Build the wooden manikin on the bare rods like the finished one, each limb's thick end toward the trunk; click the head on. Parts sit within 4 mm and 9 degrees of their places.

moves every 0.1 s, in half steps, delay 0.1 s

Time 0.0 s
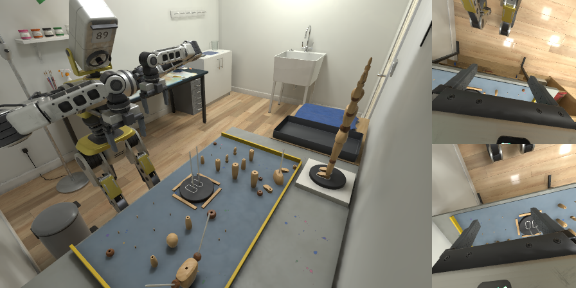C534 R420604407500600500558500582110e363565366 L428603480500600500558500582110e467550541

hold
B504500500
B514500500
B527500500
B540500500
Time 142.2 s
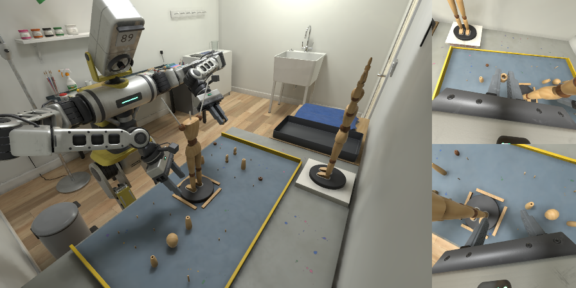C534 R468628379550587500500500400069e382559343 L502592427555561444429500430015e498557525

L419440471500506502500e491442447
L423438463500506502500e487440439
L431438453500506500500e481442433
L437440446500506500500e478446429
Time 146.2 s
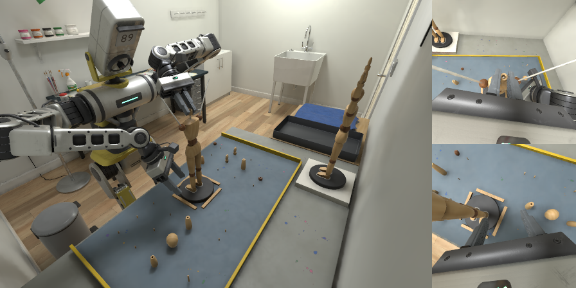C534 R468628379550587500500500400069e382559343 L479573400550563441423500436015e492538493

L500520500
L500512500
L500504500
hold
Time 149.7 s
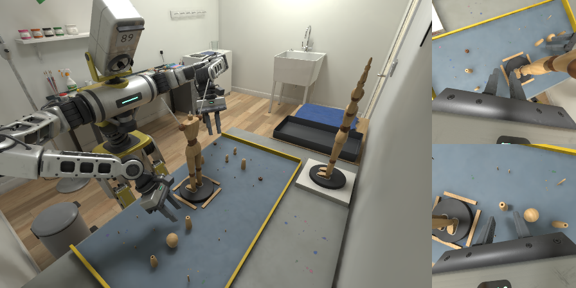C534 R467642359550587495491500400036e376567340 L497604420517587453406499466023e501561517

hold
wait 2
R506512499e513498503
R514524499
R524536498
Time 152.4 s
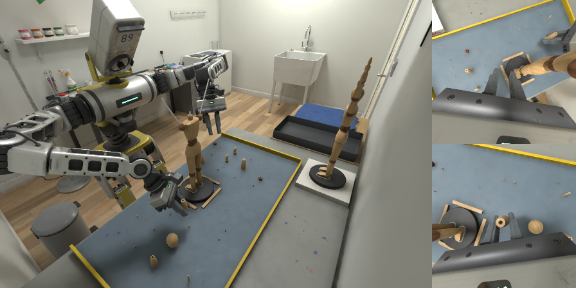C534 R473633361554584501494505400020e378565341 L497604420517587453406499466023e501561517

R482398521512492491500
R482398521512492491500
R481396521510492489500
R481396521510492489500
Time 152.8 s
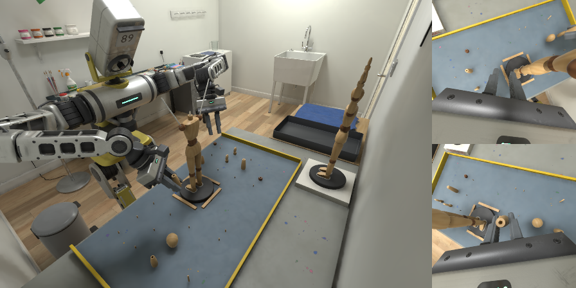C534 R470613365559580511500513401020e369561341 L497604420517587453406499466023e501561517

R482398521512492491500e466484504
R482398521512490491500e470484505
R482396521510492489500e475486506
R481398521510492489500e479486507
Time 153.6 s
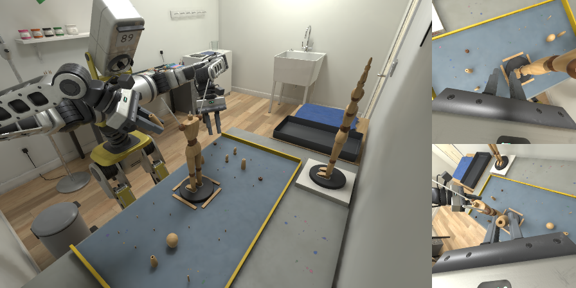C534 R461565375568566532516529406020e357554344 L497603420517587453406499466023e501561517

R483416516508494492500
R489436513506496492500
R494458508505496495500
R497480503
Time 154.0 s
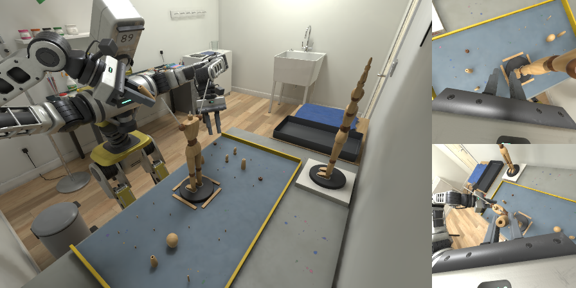C534 R458550378570560538522533408020e357552345 L497603420517587453406499466023e501561517

hold
hold
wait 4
R502500501
R507498502500500502500e505490503
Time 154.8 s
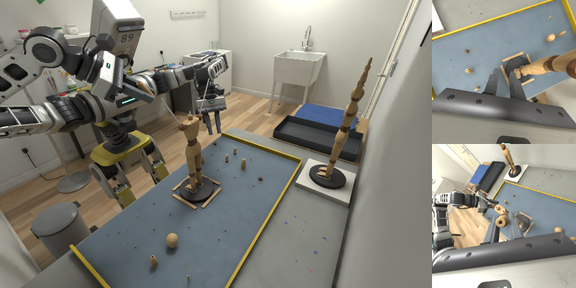C534 R458550378570560538522533408020e358552345 L497603420517587453406499466023e501561517

R511498501e507488504
R513498501
R511498501500498502500
R511498501
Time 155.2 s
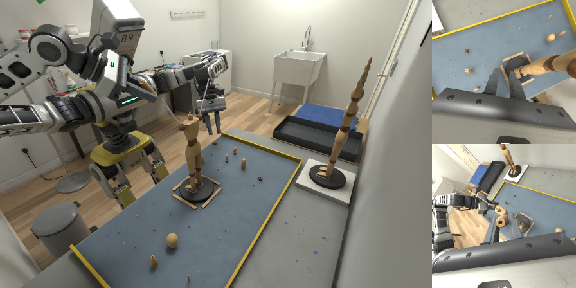C534 R460549379569561539522534408020e360550345 L497603420517587453406499466023e501561517

R511496501
R511498501500500502500
R509500502
R509504502
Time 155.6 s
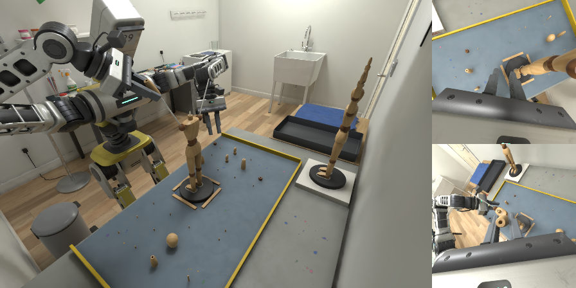C534 R463549379568562539522534409020e362548346 L497603420517587453406499466023e501561517

R507506502
R503510505
R503510505
R503510503
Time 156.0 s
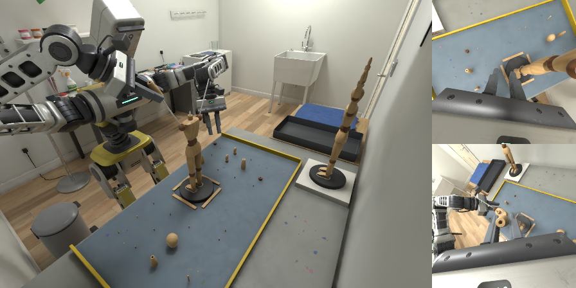C534 R464550380568562539522534409020e363549345 L497603420517587453406499466023e501561517

R503508503
hold
hold
hold
R504516507500498500508
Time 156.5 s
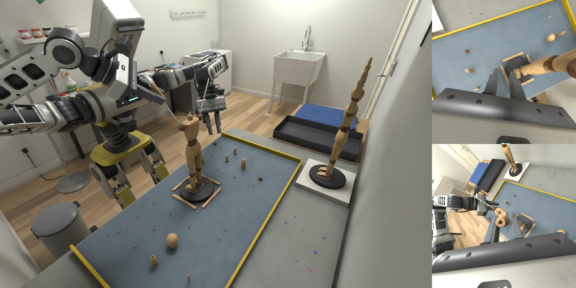C534 R464552380568562539522534409020e363549345 L497603420517587453406499466023e501561517

R510536516
R518560524
R522574532
R523580535
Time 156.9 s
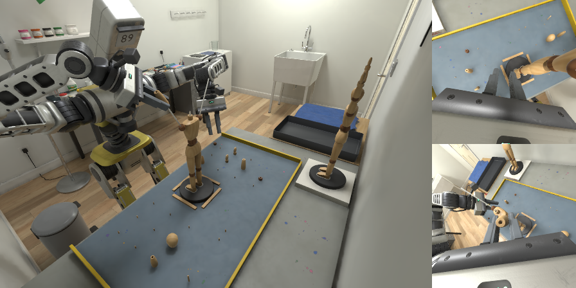C534 R467561385568562540523534409020e365552344 L497603420517587453406499466023e501561517

R523576534e518506498
R517558527e512500499
R511538518
R504520507
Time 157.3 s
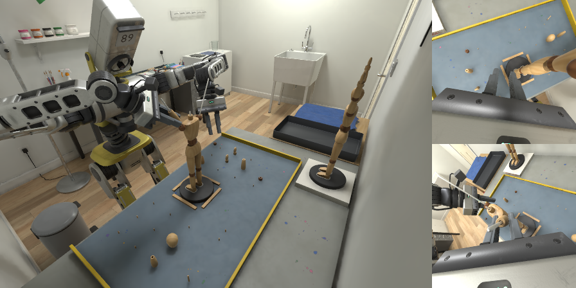C534 R471576391568562540523534409020e368553343 L497603420517587453406499466023e501561517

hold
hold
R500498500
hold
hold
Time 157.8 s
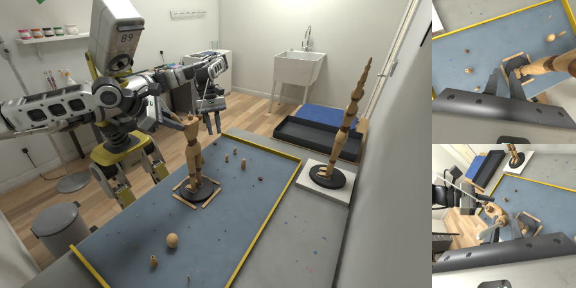C534 R472577392568562540523534409020e368553343 L497603420517587453406499466023e501561517

R500500500500500500510
R500500500500500500508
hold
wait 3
R488490495 L508514508500500500513
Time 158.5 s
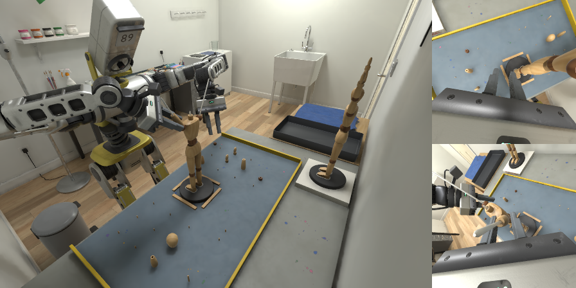C534 R472577392568562540523534409028e368553343 L497603420517587453406499466023e501561517

R476478487 L521530518
R466468480 L536548528500498500500
R461464477 L544562536500496500500
R466470480 L551574541500494500500
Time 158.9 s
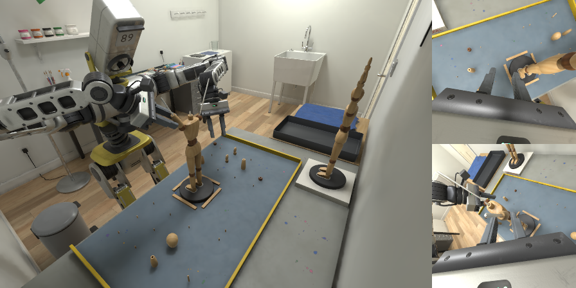C534 R466572388568562540523534409028e361554343 L503611425517587453406499465036e501567524

R476478485 L556578544
R488488493 L559578545501496498500e490530542
L557578546501494498500e490526533
L552572543500494500500e490524527
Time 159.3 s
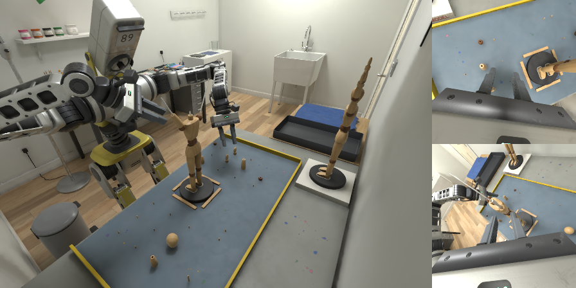C534 R462568386568562540523534409028e358555343 L515628434520587454408500461036e499574532

L546564538
L535546526500498500500
L523530517
L511514510500498500500
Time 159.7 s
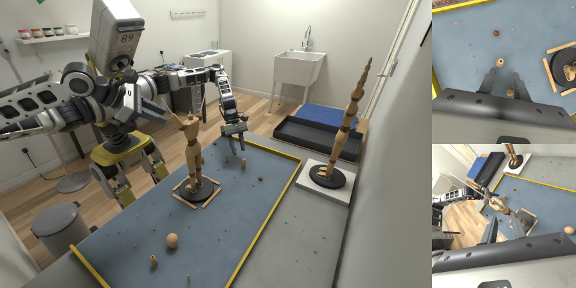C534 R462568386568562540523534409028e358555343 L524641441520587454409500459036e498578535

hold
L500500500
hold
hold
hold
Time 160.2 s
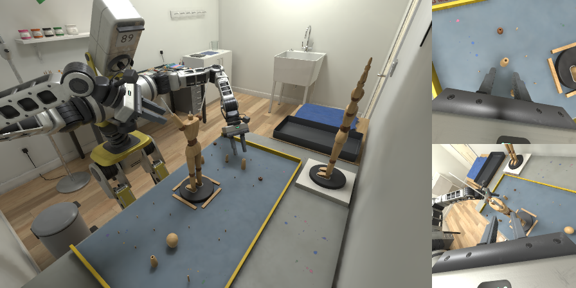C534 R462568386568562540523534409028e358555343 L525642442520587455409500459036e498578536

hold
L502510493
L507524486
L509538479
L510546475
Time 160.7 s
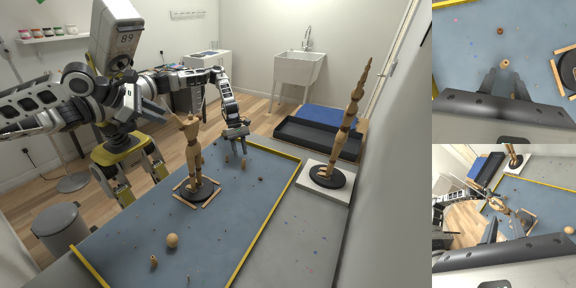C534 R462568386568562540523534409028e358555343 L526647439520587455409500459036e500580532

L512548474
L511544477
L508534482
L505524488
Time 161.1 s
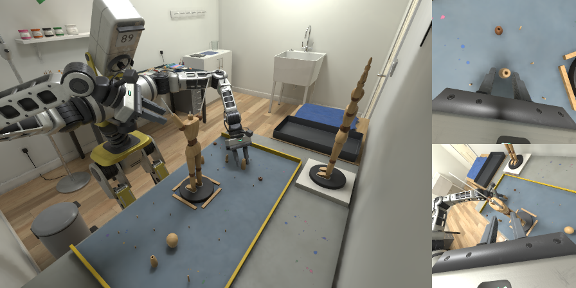C534 R462568386568562540523534409028e359555343 L529656434520587455409500459036e502584525

hold
L502504500
hold
L500500500500500498464
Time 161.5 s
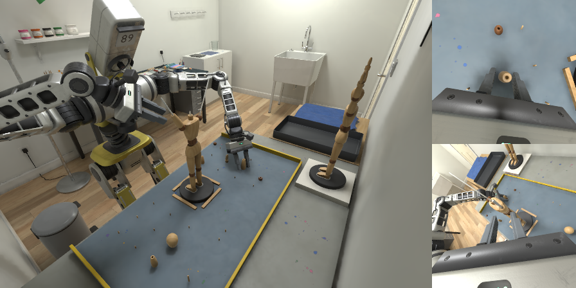C534 R462568386568562540523534409028e359555343 L529658434520587455409500459036e502584524

hold
hold
hold
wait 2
L500482500
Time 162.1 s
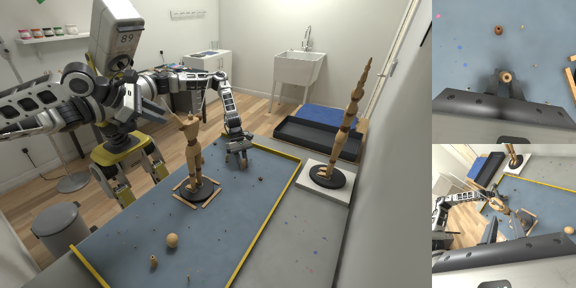C534 R462568386568562540523534409028e358555343 L529658434521586454409500459020e502584524

L498460499
L493434498499502502500e498468515
L487414497495504503500
L474402496491504504500
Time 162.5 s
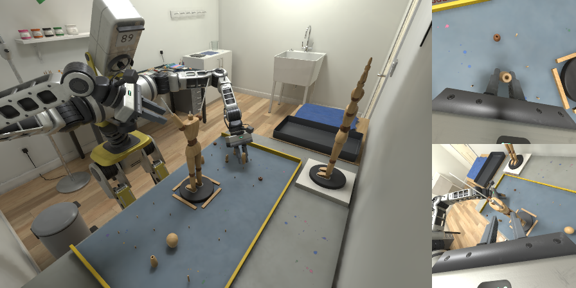C534 R462568386568562540523534409028e358555343 L528644433519586452408498460020e501579528

L466400494489506507500
L461398493487508507500
L461398493487508507500
L463398493487508507500
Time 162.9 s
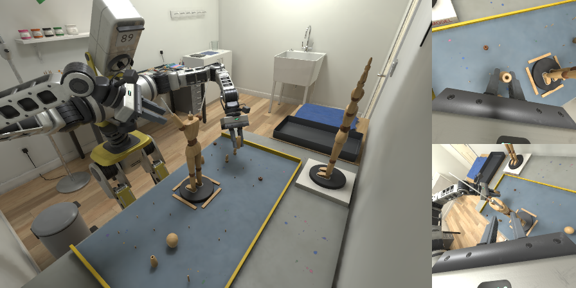C534 R462568386568562540523534409028e358555343 L520622432513582444407491465020e499574534

L463398493485508508500e490476517
L463398493485508508500e491474513
L461396493487508507500e493474506
L461398493487508507500e494474501
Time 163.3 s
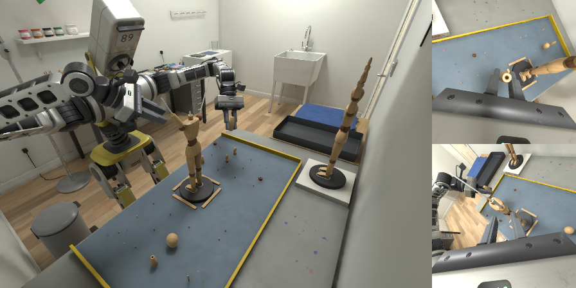C534 R462568386568562540523534409028e358555343 L511599431505576435406482472020e497569536

L462398495487508507500
L464398495487508507500
L463396493485508508500
L463396493485508508500
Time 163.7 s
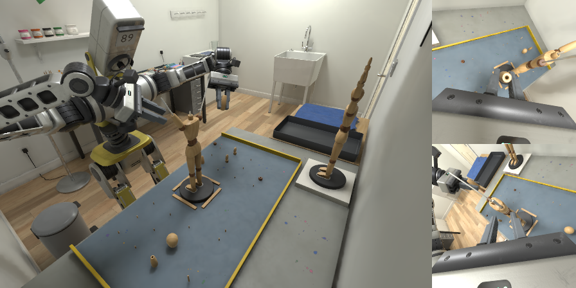C534 R462568386568562540523534409028e358555343 L503576429497569428405475480020e496564536

L462398495487508507500
L466406494489508507500
L470416495489506505500
L476436496491504504500e496478493
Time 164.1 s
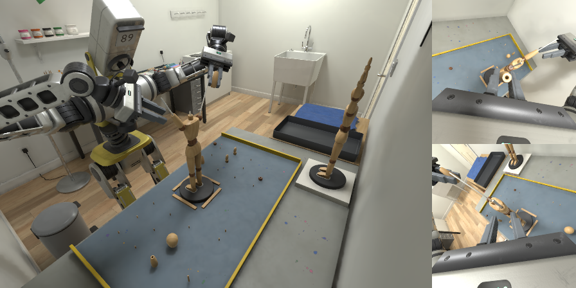C534 R462568386568562540523534409028e358555343 L495555428490562422406469487020e496558533

R500500500 L483458498495504503500e497482495
L494480500
hold
hold
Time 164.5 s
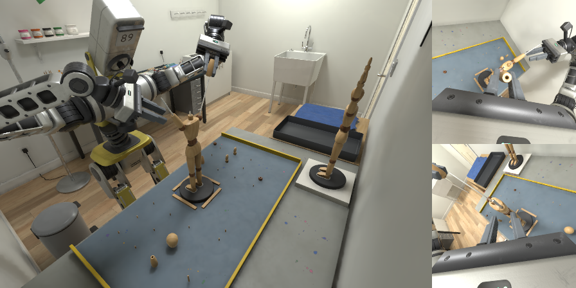C534 R462568386568562540523534409028e358555343 L493549428487560421406467490020e495556532

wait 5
L500500498
L500498494
L502498491
L503498489
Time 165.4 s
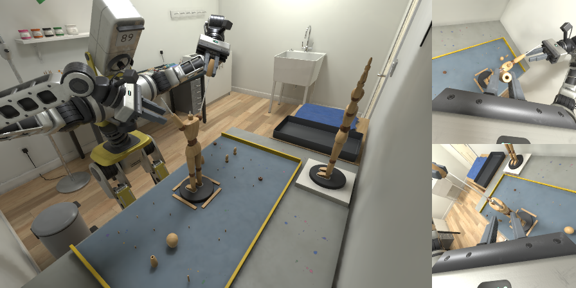C534 R462568386568562540523534409028e358555343 L493549427487560421406467490020e496555531

L503498489
L501498489
L501496489
L501496489
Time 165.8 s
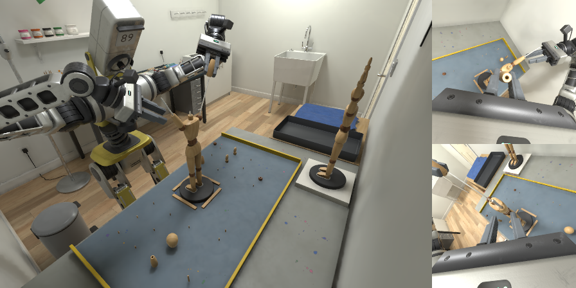C534 R462568386568562540523534409028e358555343 L494549425487560421406467490020e496554529

L502498491
L502502491
L500506492
L498508492
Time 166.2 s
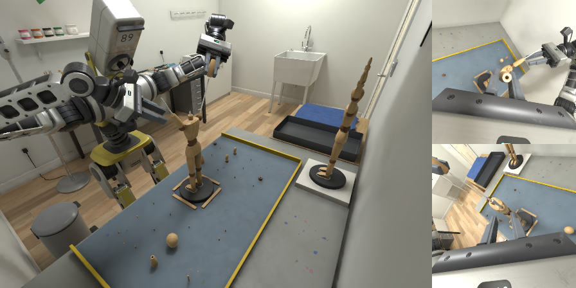C534 R462568386568562540523534409028e358555343 L494549423487560421406467490020e497554527

L497510495
L497510497
L497508497
hold
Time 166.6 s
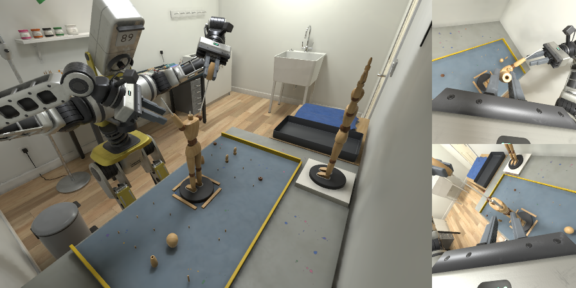C534 R462568386568562540523534409028e358555343 L493551422487560421406467490020e497555527

hold
hold
L494518493500500500508
L488538484
L481560474
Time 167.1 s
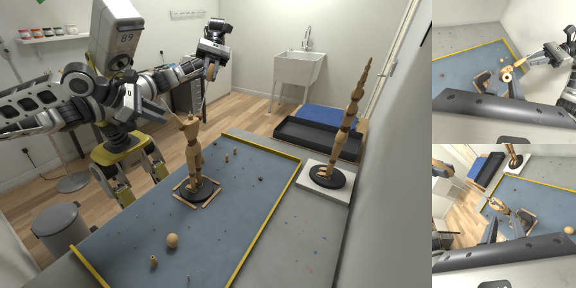C534 R462568386568562540523534409028e358555343 L492554420487560421406467490020e497556527

L478574468
L475580465
L475576467e506510490
L482560476
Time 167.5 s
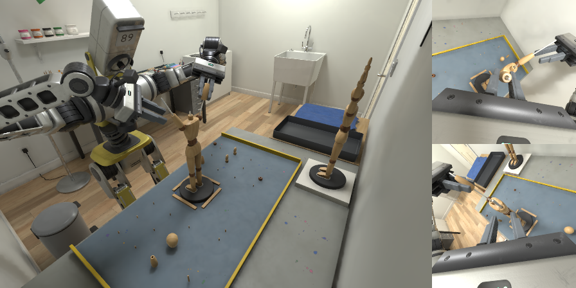C534 R462568386568562540523534409028e358555343 L487570413487560421406467490020e499560525

L488538484
L494520491
hold
hold
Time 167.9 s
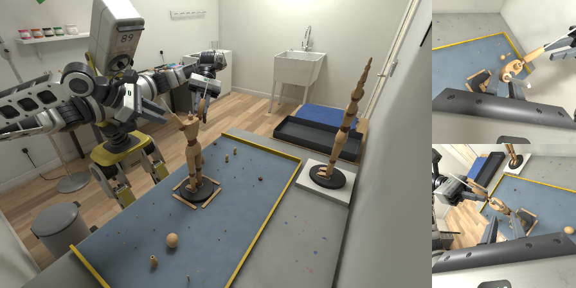C534 R462568386568562540523534409028e358555343 L485577410487560421406467490020e500560524

L500500500500500500510
L500500500500500500508
hold
hold
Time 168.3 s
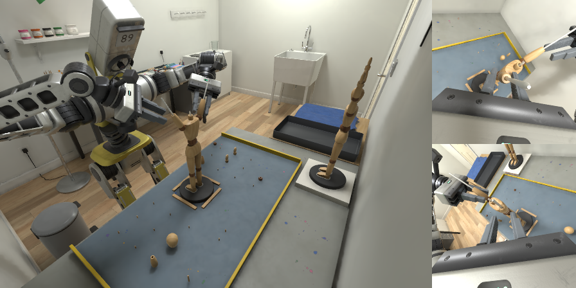C534 R462568386568562540523534409028e358555343 L485577410487560421406467490028e500560524

hold
hold
R495514487497502503500 L502488516
R491528471491504506500 L506476532
R485544456486506510500 L512468547
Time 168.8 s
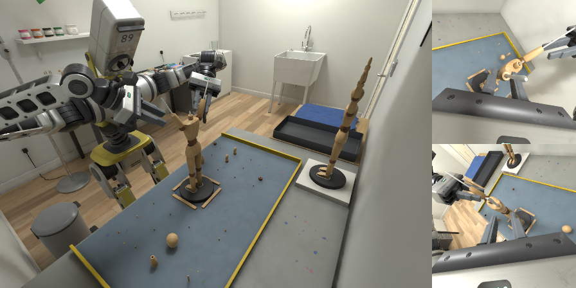C534 R461570384567564538521533408028e358555343 L485575413487560421406467490028e499560525

R480558443483510515500 L518474555501500498500
R475568432479510515500 L537516540503500495500
R472572427477510516500e475514500 L556562517504500493500
R473576424478512518500e480510501 L565588503506500490500
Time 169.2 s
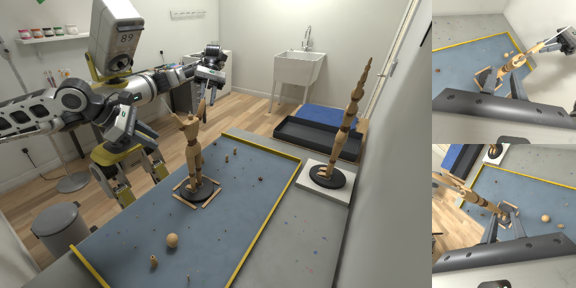C534 R455585369561576522511519402028e353559343 L493578422490562422405470489028e497565534

R473572426478512518500 L564590499508498490505
R473566433479510515500 L564590499508498490500
R477558440481508513500 L564590499506498490500
R483544455484506510500 L564590499506498490500
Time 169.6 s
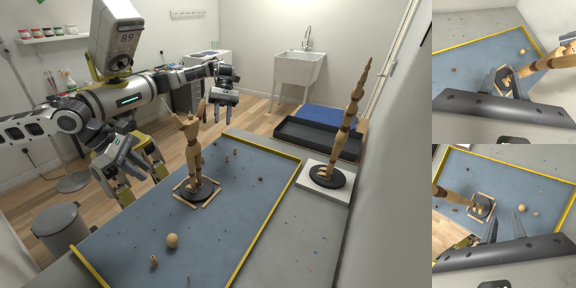C534 R450600354553585505502505400028e349563343 L508598422495566425403478487033e499571533

R489526472490504509500 L562590499506498490500e507522488
R495512487 L562590499506500490500e508520484
R499504496 L564590499505500488500e509522479
R500502500500502500500 L564590499505498488500
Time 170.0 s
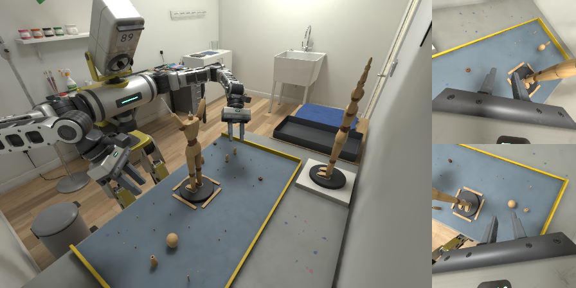C534 R448604350550587500500500400028e349563342 L521618421500570428402486486033e500577530

L562588499506498490500
L562588499506498490500
L562588499506498490500
L558582500506498490500
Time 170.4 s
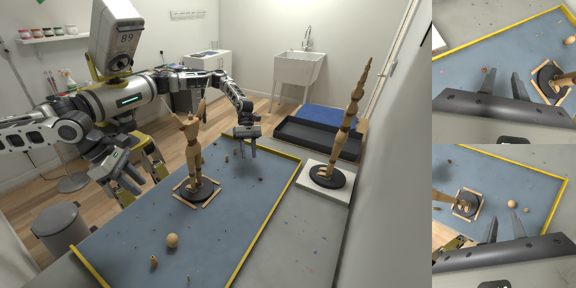C534 R448604350550587500499500400028e349563342 L535638421506572431401494485033e502584523

L551572500506498490500
L539554499504498493500
L525534500
L513516501
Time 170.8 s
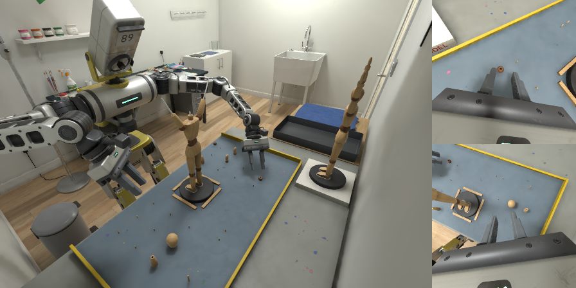C534 R448604350550587500499500400028e349563342 L544650421510574434401499484033e503590517

hold
hold
hold
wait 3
L502514485501500498500
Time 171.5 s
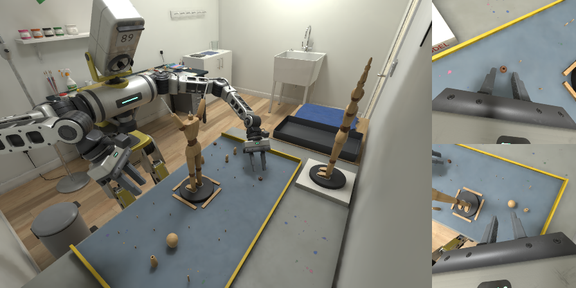C534 R448604350550587500499500400028e349563342 L544651421511574434401499483033e503590517

L505526472
L505532470
L504528476
L503516487
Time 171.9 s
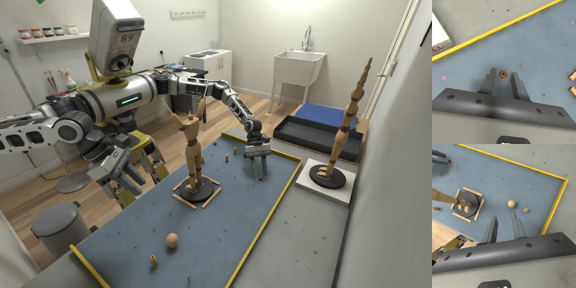C534 R448604350550587500499500400028e349563342 L545656416511574434401500484033e503594510

hold
L500500500
L500500500500500500467
hold
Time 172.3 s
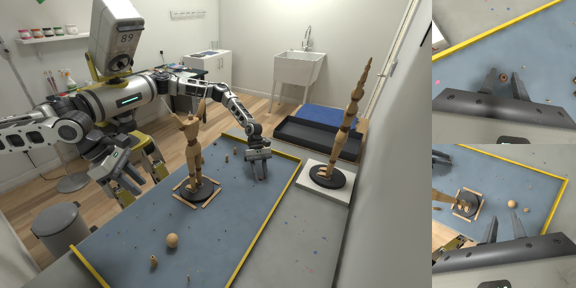C534 R448604350550587500499500400028e349563342 L545657414511574434401501483033e503594509

hold
hold
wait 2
L500484500
L498462500
